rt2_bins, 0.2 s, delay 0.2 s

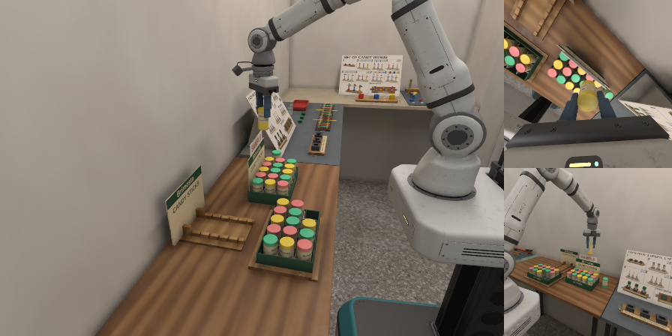R 574 -176 274, 0 0 -100, 62 -78 0, 35. Base. Camera 441 801 569, 16 -88 -45, -99 -16 -4

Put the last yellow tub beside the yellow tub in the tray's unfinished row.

0 110 159 113 128 128 128 188 128 128 128
